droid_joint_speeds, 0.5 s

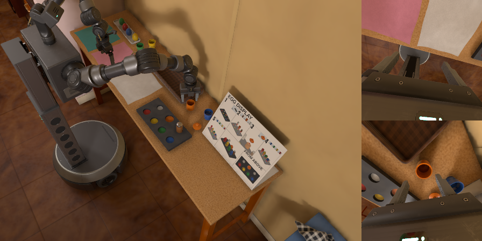R joints -54 143 12 81 -39 36 71, 561 -521 96, 0 0 -100, 86 -51 0, 68. L joints 137 -9 -105 120 -45 29 -136, 313 -44 203, 0 0 -100, 0 -100 0, 110. Torso joints 675. Camera -174 -1389 1486, 35 46 -82, 80 -60 1

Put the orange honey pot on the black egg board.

[-0.25, 0.02, 0.05, -0.08, 0.15, -0.11, -0.09, 0.38, 0.00, 0.00, 0.00, 0.00, 0.00, 0.00, 0.00, 0.00, 0.000]
